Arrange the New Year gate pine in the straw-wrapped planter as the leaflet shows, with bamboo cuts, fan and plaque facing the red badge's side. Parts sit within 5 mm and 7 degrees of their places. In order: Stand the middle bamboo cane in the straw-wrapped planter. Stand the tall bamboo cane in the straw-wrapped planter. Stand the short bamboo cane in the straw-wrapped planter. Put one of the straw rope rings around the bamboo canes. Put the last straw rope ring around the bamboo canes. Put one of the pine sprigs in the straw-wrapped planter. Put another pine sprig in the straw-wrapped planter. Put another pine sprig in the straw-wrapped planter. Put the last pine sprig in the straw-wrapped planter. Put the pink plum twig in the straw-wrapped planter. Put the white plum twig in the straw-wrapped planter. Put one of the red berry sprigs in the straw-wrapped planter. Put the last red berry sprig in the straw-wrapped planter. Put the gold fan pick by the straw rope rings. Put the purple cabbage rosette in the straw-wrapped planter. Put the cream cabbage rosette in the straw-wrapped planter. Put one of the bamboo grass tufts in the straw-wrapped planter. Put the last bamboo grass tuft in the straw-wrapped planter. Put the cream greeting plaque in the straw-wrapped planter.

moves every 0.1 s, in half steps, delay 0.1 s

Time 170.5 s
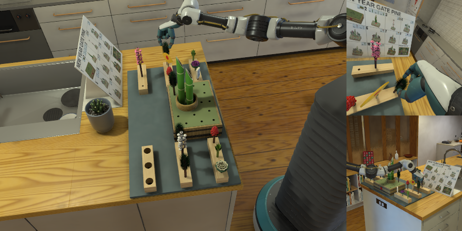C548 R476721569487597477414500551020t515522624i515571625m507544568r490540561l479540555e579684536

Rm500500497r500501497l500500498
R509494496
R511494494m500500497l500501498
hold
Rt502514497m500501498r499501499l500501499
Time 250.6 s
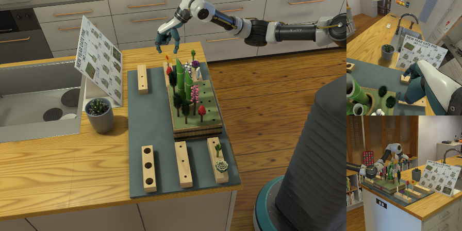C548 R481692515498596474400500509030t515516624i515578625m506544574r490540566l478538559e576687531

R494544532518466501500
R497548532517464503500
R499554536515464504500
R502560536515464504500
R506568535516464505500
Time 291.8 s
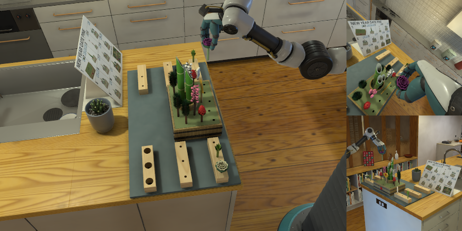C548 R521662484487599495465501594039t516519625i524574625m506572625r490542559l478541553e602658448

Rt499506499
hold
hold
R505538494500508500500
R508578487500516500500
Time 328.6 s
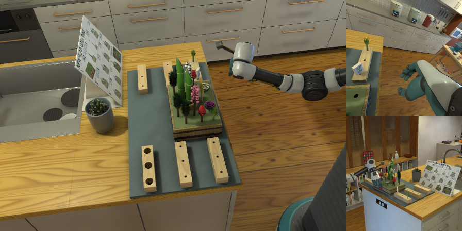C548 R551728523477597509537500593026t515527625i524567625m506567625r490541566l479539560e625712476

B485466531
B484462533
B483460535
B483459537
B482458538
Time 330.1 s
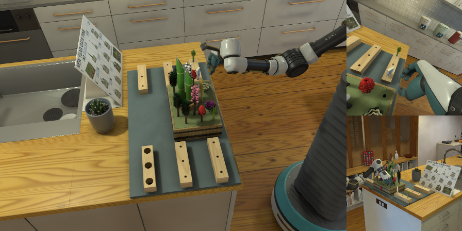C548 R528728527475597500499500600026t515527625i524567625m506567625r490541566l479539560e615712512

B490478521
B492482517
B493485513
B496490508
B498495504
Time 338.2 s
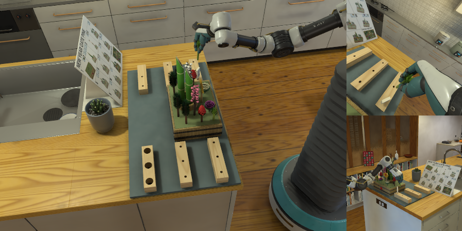C548 R516716547478597493467499594001t515537624i524552624m507553625r490543556l478542551e606706538

R523490389500466500500t500508498i499499500
R519510391500466500500t500505499m500496499
R517528405500472500500i499498499m501499499
R513536431500480500500t501505499i499496499
R509536458500488500500t500506498m500498499
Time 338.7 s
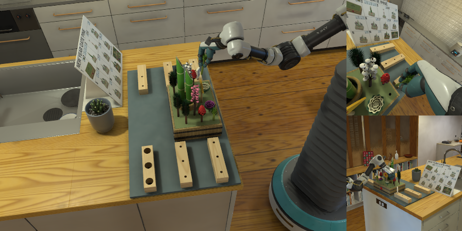C548 R520717521481597488443500582000t515538624i524553625m506551624r490543556l478542551e610712525

R504528482
R504514495
R504504499
hold
hold
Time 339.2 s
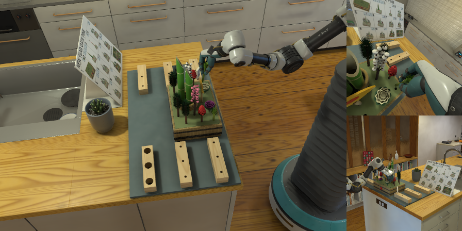C548 R521723517482598487440500580000t515538624i524552625m506551625r490543556l478542551e613715522

R500502497503500490500
R499506496507500482500
R498510494511500477500
R501508494510500480500
R502504496508500487500
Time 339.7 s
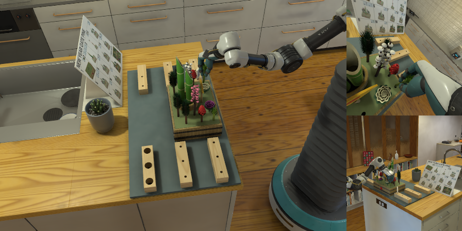C548 R521725517494599492440503580000t515538624i524552625m506551625r490543556l478542551e610712519

hold
hold
hold
hold
R503498500
R501502502
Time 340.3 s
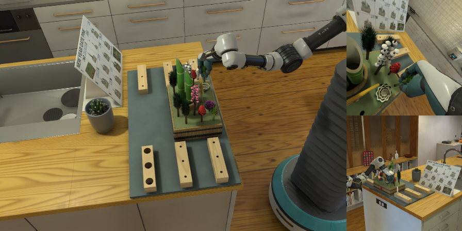C548 R521726516498600494440503580000t515538624i524552625m506551625r490543556l478542551e609709516

R503504500
R503504500
R503504498
R503506498
hold
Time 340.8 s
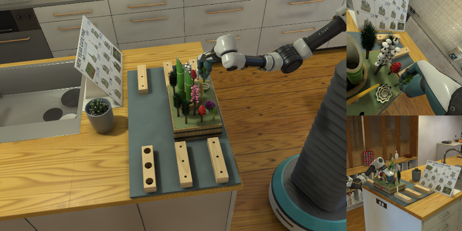C548 R521728517498600494440503580000t515538624i524552625m506551625r490543556l478542551e609710517

hold
R503496500
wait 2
R503502498
R503512498502500499500
R503528498
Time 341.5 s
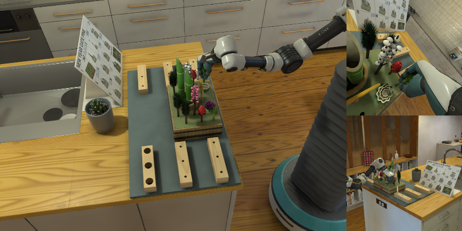C548 R520729517498600494440503580000t515538624i524552625m506551625r490543556l478542551e610710517

R503538498
R503534498501500502500
R503522500t500504499i499497499m500499500
R503508500t500501500i500499500
Rt500499500i500501500m500501500
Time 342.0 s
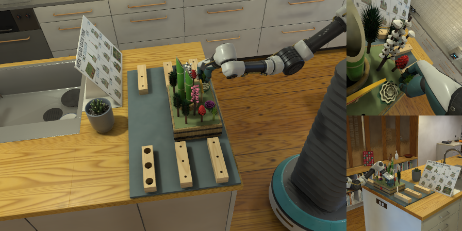C548 R520737516498600495440503580000t515538624i524552625m506551625r490543556l478542551e612713517

R504498499t500497500i500503500m500504500
Rt500495500i500506500m500506500
Rt500491500i501512499m500514500r500498504l501498503
Rt500493500i500511499m500512500r500499504l501497505
Rt500497500i500506500m500507500r500498507l500498503
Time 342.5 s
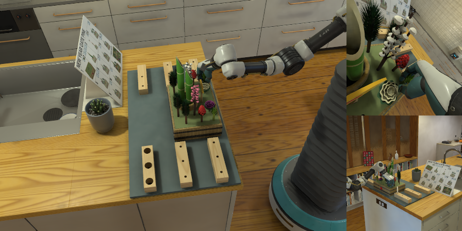C548 R521738516498600495440503580011t515533624i524558625m506557625r490542556l478542551e612713517

Rl501499506
Rr500500504
Rr500500502
Rr500500502
Rl500500501
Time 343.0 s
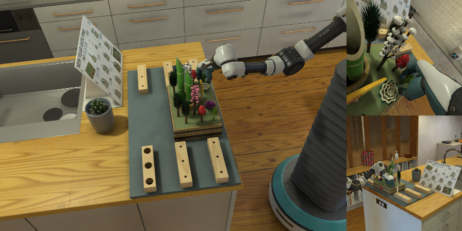C548 R521738516498600495440503580020t515529624i524565625m506565625r490541564l479539559e612713517

hold
R512486506r500500501
R529468519
R536462526498506501500
R532468523498514504500
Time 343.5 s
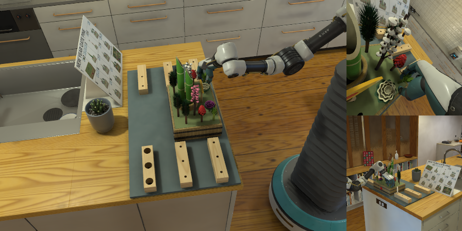C548 R523735518498600495440503580020t515529624i524565625m506565625r490540566l479539560e613714519

R525480521496522508500
R522486523497530512500
R522492523496534515500
R522496523496536515500
R516496518497530512500
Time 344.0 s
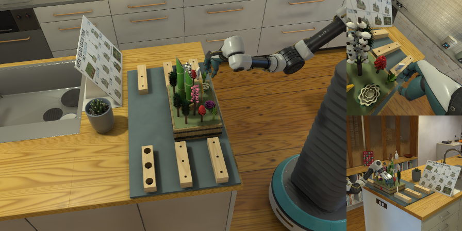C548 R528731524488599494457501590020t515529624i524565625m506565625r490540566l479539560e615718524

R510496510
hold
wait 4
R502496499
hold
hold
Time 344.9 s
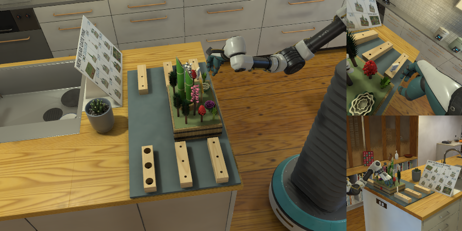C548 R530731527482598494470500595020t515529624i524565625m506565625r490540566l479539560e616719525

hold
Rt500499501i500502501m501499500
Rt500490503i499512503m500493496
Rt499476502i496526502m499480477
Rt500466500i493534499m499479459
Rt500468497i494529496m500487460
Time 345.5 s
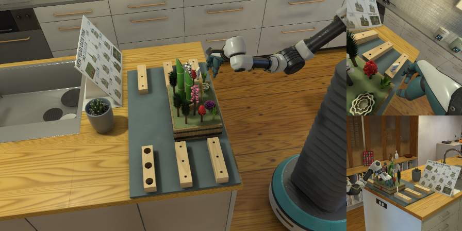C548 R530731526482598494470500595037t515515627i522583628m505550611r490540566l479539560e616719525

Ri495517495m501499474
Rm501501488
Rt500496499
Ri499503499
Rm500500499
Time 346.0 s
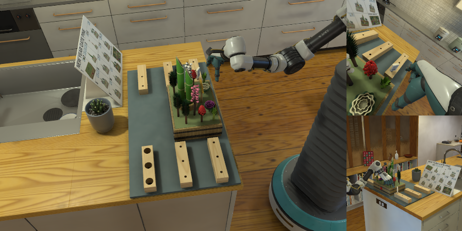C548 R530731526482598494470500595070t515488623i516602625m506543575r490540566l479539560e616719525

R501478504499506506500t500511501i499488500
R496448515498514514500i500488501
R490428527494522519500t500515501i500487501
R484434536496528518500t500513500i500488500
R478450538497534517500t500513500i500488500
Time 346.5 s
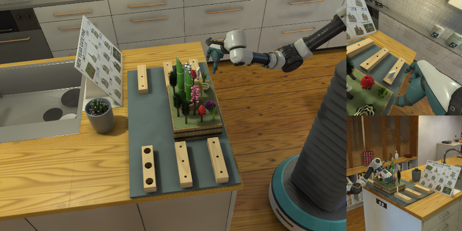C548 R528721530473596494480500598051t515501624i515591626m506543574r490540566l479539560e614717526

R476470535499538513500t500513500i500489500
R476488528500538510500t500504500i500499500
R475502521500538510500t500507500i500495500m500500498r500500498l500500498
R478512514503538510500t500502500i500497500m500500499r500499500l501500500
R479520508503538510500t500503500m500500501l501500500
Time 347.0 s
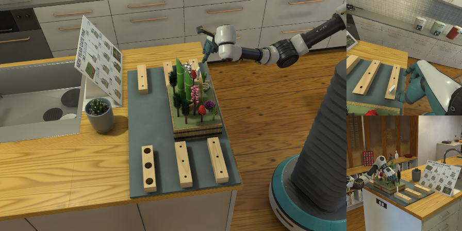C548 R520718538463593504512500599032t515515624i515579626m506544574r490540565l479539559e607709524

R480528503504538512500t500501500i500497500m500500501r500500501l500500501
R482534496503538515500t501506499i501493499m500500499r500501499l500500499
R486536488505532514500t500501500i500500499m500501500r500501500l500500501
R492532486504522512500i500502500m500500501l500500501
R498522487503514508500m500500501r500500501l500500501
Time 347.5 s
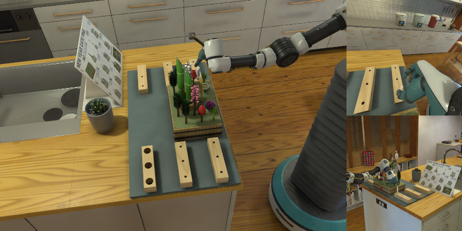C548 R515726538457588520542500591025t515519624i516573625m506544574r490541565l479539559e603701516

hold
hold
hold
hold
R504510499501500502500
R504522499
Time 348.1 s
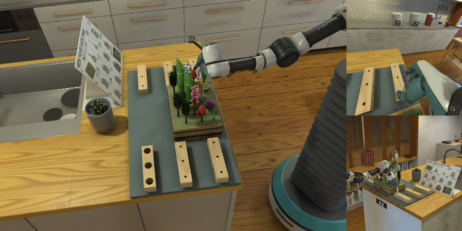C548 R514728537456587523546500589028t515517624i515577625m506544574r490540566l479539560e603699513

R504530499
R506528501
R506524501
R504520499
hold
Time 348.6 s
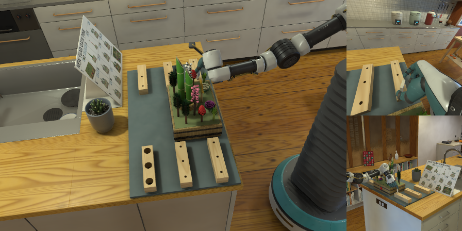C548 R515736538456587523546500589028t515517624i515577625m506544574r490540566l479539560e604701513

R503500498
hold
Rt500513500i500488500
hold
Rt500512500i500488500
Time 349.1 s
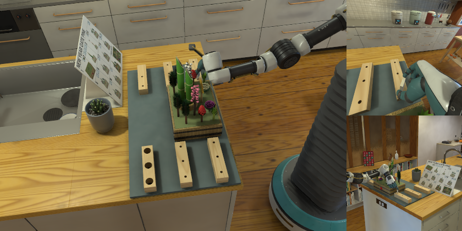C548 R514737537455587523546500589020t515522625i515571626m506543574r490540566l479539560e604701513

Rt500502499i500497499l500500499
Rt501505498i501494498m500500498r500500498l500500498
Rt501508497i501492497m500500497r500500497l501500497
Rm500500497
Rm500500497r500500497l501501497
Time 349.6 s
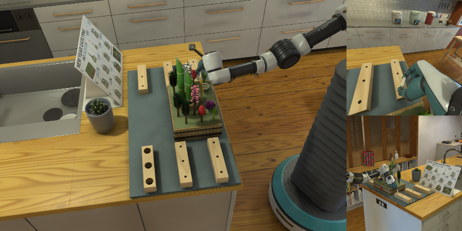C548 R514737537456587523546500589013t515527624i516566625m506544572r490540564l479539558e604701513

Rm500500497r500500497
Rm500500497l500500498
Rm500500497r500500497l500500498
R504492499
R504468499m500500497r500501497l500501498
R503442500
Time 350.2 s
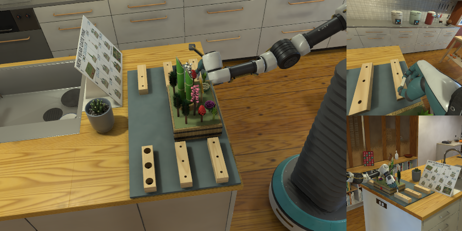C548 R515737537456587523546500589013t515527624i515566625m506544567r490540559l479540554e604701513

R503424500m500500497r500501498l500501498
R504430499
R504454499
Rm500501498r500501499l500501499
R503494500
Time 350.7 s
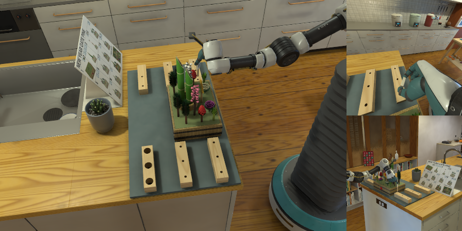C548 R515723537455587523546500589013t515527624i515566625m506544564r490541557l478541552e602698514

hold
Rt500507499r499501499
R504476492500496500500
R499440478500486500500
R498410467500478500500
R501398457500474500500
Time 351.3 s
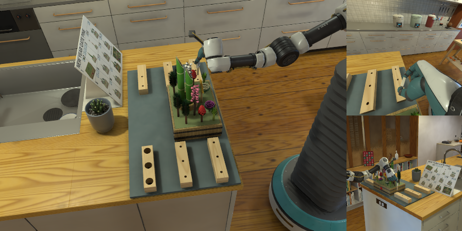C548 R514719536455587521542500591013t515527624i515566625m506545562r490543556l478542551e602697513

R509402448500470500500
R516408441500466500500
R526428434500464500500
R531452425501466502500
R536484417501470502500
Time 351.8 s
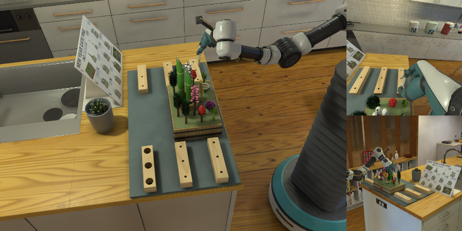C548 R516696522451587508517500599013t515527624i515566625m506545562r490543556l478542551e603696508

R537508408500472500500
R534530405500474500500
R528548410500478500500
R522560422500484500500
R514566438500488500500
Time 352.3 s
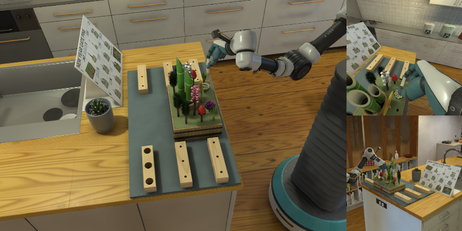C548 R523700500450587497493500600013t515527624i515566625m506545562r490543556l478542551e612704497

R509562461
R506552481
R505532494
R503512498498498501500
hold
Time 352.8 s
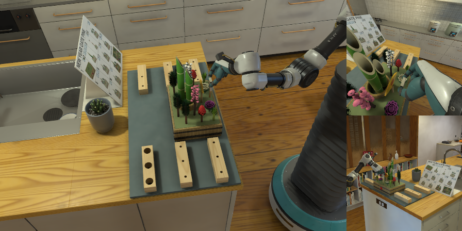C548 R525714490450587494488499599013t515527624i515566625m506545562r490543556l478542551e618710494

hold
R503496500
hold
hold
R503496500
hold
R503496500
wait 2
R504508499
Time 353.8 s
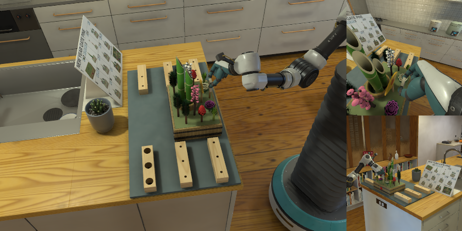C548 R525715490450586493487500599013t515527624i515566625m506545562r490543556l478542551e618711494

R505518496
R505520496
R503510498
R503506500
R503504500
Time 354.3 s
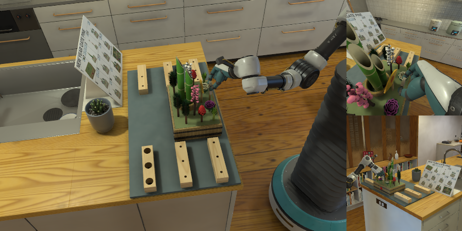C548 R525719490450586493487500599013t515527624i515566625m506545562r490543556l478542551e620712495

R504502499
hold
hold
hold
R502502499502500499500
R500512497503500498500
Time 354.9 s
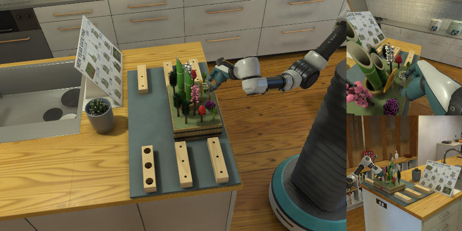C548 R525720490450587493487500599013t515527624i515566625m506545562r490543556l478542551e620713495

R500528497
R503538498
R504534499
R504522499t500506498i501495499
R503508500t500502500i500498500
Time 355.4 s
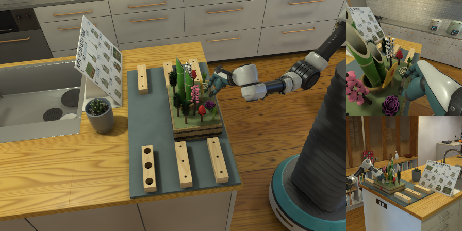C548 R525728490451587495487499599013t515527624i515566625m506545562r490543556l478542551e621714495

Rt500499500i500501500
Rt500497500i500503500
Rt500496500i500504500
hold
Rt500497500i500502500m500499504r500498502l500499501
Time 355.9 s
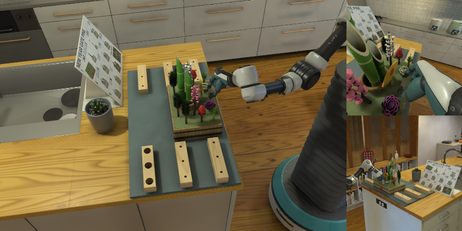C548 R525729490451587495487499599018t515524624i515570625m506545562r490543556l478542551e622715496

Rt500498500i500502500m500498507r500498506l501498505
Rm500498508r500500505l500499503
Rm500500506r500499503l501498505
Ri500501500m500501505r500500502l501499504
Rr500500502
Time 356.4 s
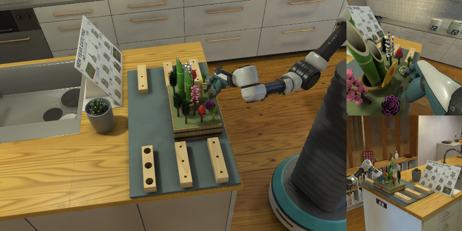C548 R525729490451587495487499599021t515522624i515572625m506543571r490541561l478540556e622715496

Rr500500502
Rm500500501r500500502l500500502
R503482498t501487500i500512500r500500502
R503454498t501475500i500524500r500500502
R503440498t501471499i500528499
R504452499t500478499
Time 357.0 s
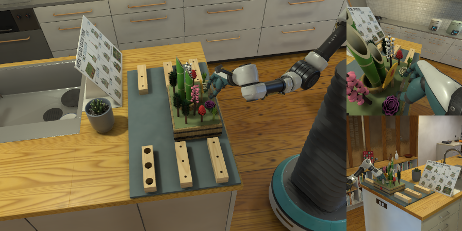C548 R525725490451587495487499599038t515511625i515584626m506543574r490541565l478539560e621714495

R509474498t499487498i500511498
R514482499
R538488497t500498499
R572494497
R592500497497500500500
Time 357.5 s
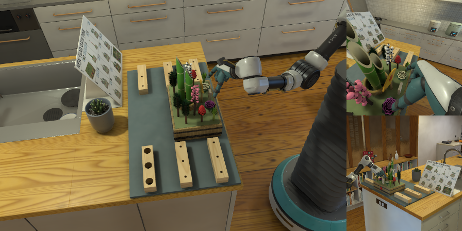C548 R528718490451587494487499599071t515488623i515605624m506543574r490541565l478539560e621713494

R592506500
R568506502
R536504501
hold
R502498499
